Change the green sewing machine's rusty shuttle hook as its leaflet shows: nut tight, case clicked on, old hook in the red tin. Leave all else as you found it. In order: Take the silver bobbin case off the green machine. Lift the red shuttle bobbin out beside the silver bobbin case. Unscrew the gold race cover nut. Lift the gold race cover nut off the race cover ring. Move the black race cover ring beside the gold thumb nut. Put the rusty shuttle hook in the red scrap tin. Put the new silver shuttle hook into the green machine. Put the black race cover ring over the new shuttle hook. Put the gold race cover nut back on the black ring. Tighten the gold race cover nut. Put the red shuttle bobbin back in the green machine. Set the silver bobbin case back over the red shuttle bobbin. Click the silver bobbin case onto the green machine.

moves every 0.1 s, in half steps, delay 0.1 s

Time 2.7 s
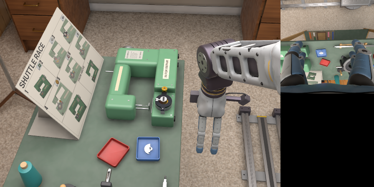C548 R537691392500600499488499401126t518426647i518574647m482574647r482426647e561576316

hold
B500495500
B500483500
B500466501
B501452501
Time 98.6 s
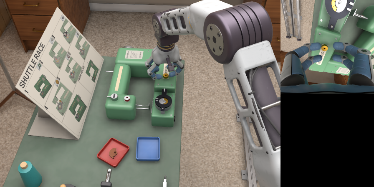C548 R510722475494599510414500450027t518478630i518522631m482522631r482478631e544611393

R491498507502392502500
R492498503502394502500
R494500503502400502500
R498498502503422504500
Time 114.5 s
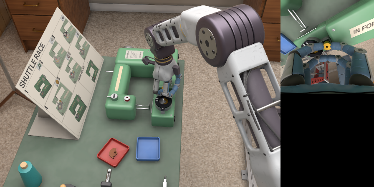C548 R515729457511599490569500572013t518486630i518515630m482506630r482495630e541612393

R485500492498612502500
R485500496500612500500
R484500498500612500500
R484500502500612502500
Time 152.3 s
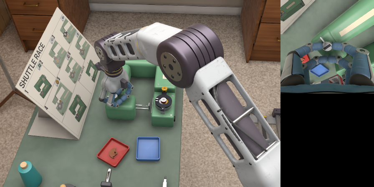C548 R470729451500600500566500575019t519483630i518518630m482507625r482493625e521617386

R544470494
R577484489
R607496484498502500500
R625500483
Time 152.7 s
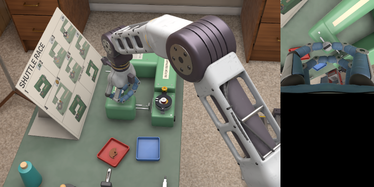C548 R485724448500600500567500574019t519483630i518518630m482507625r482493625e530608383

R627502483
R617502483500502498500
R601502485
R571502489
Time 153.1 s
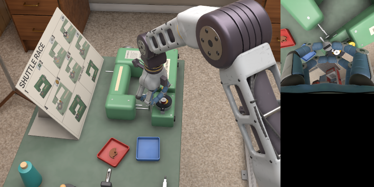C548 R507724445500600500568501574019t519483630i518518630m482507625r482493625e542599381

R544500494
R520502497
hold
hold
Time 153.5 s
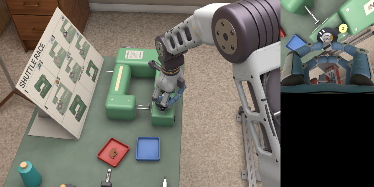C548 R515724444500600500568500574019t519483630i518518630m482507625r482493625e545598380

hold
hold
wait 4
R495504505
R489508508500498500500
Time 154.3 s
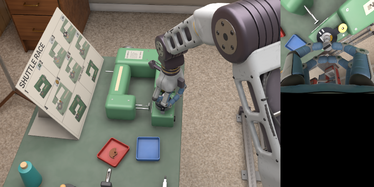C548 R515725444500600500568500574019t519483630i518518630m482507625r482493625e545598381

R491512505
R496510503
R498510502
R500510500
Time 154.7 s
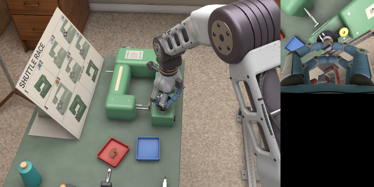C548 R514727445500600499567500574019t519483630i518518630m482507625r482493625e544600382

R500508500
R500506500
R500504500
hold
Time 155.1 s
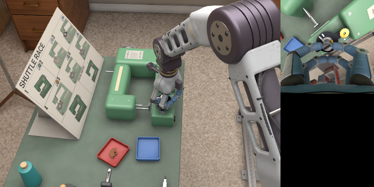C548 R514728445500600500567500574019t519483630i518518630m482507625r482493625e544600383

hold
hold
R500506500
R500510500
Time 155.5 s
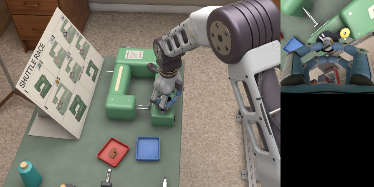C548 R514729445500600499567500574019t519483630i518518630m482507625r482493625e544601383

R500510500
R500508500
hold
hold
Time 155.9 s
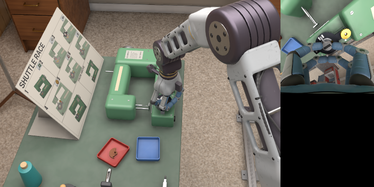C548 R514730445500600500567500574019t519483630i518518630m482507625r482493625e543601384

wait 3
Rt500505498i501492498m500499500r500501500
Rt500499500i500499500m500499500r500501500
Ri500501500m500501500r500499500
hold
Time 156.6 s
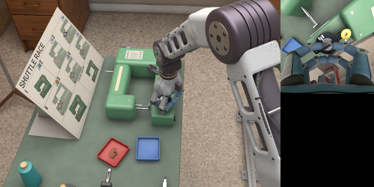C548 R514730445500600500567500574022t519482630i518520630m482507625r482493626e543601384

R500500500t500499500m500502500r500498500
Ri500501500
Rt500495500i500504500m500505501r500495501
Rt500495500i500506500m500510503r500490503
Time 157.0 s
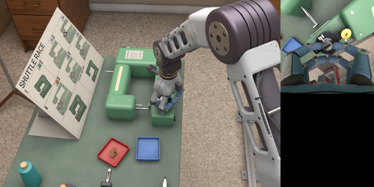C548 R514730445500600499567500574027t519479630i518522630m482511626r482490626e543601384

R500498500t499497500m500511504r500489504
R500494500t499500500i500501500r500491503
R500488500i500498500m500505502r500495502
R500482500i500497500m500503501r500497501
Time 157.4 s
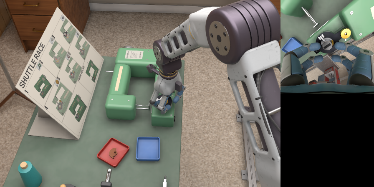C548 R514729445500600499567500574031t518477630i518525630m482520629r482480629e543601383

R500482500t500507500m500497501r500503501
R500486500i500495500m500493501r500507501
R500492502t500509500i500492500m500490500r500510500
Rt500502500i500489500m500495500r500505500
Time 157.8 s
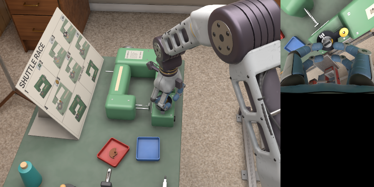C548 R514726445500600499567500574019t518485630i518520631m482515631r482485631e544599382

Rt500501500i500495500m500496500r500504500
Rt500501500i500495500
Rt500502500
R500502500t500501500i500499500
R500506500t500502499i500495498m500495498r500505498
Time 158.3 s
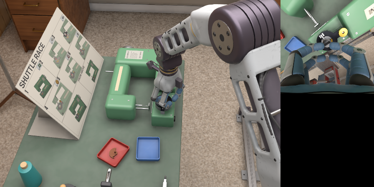C548 R514726445500600499567500574009t518487630i518512631m482511631r482489631e544600382

R500508500t500501500i500499500m500499500r500501500
R498510500t500501500i500498499m500498499r500502499
R498510500t500501501i500501501m500502501r500498501
R500512500
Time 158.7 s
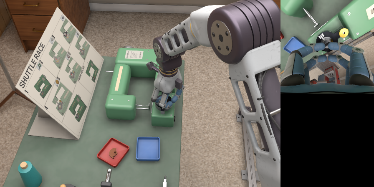C548 R514728445500600499567500574006t518488630i518510630m482509630r482491630e544600383

R502512500
R502514500i500501501
R502516498
R502516498i500501502
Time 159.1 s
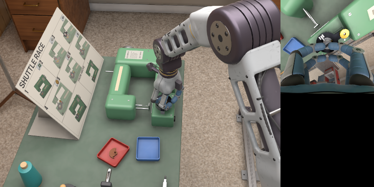C548 R513728445499600500567500574006t518489629i518510629m482510631r482489631e544601383

Rt500501502
R502514500i500501503
Rt501501503i500502503
hold
R502510500i500502503
R502500500t500500503
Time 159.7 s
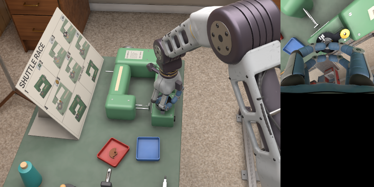C548 R513728445499600500567500574005t519490630i518511630m482511631r482489631e544600383

R502488500t500494503i500507503m500505500r500496500
R502476500500500498500t500489502i500511502m500508500r500492500
R500456500t500487501i500511500m500511500r500489500
R500434500t500489499i500510498m500511500r500488500
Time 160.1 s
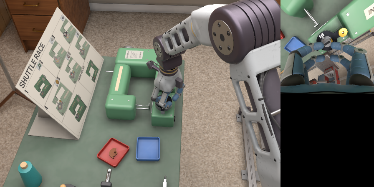C548 R514722445500600500567500574027t519478633i518521632m482519631r482481631e545598380

R500418500t500491498i500509498m500512500r500488500
R500412498t500490500i500510500m500512501r500488501
R500426498i500508501
R500448500
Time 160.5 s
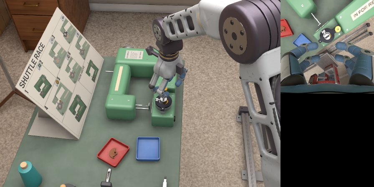C548 R514705445500600500567500574048t519468632i518531632m482531631r482468631e548592373

R500474500
R500490500
hold
hold
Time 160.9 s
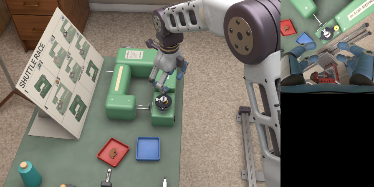C548 R514703445500600500567500574050t519467633i518533632m482532632r482468632e549591372

hold
hold
hold
hold
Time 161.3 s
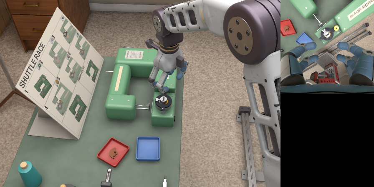C548 R514703445500600500567500574050t519467633i518533632m482532632r482467632e549591372

hold
hold
hold
hold
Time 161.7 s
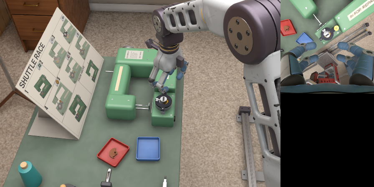C548 R514703445500600500567500574050t519467633i518533632m482532632r482467632e549591372

done
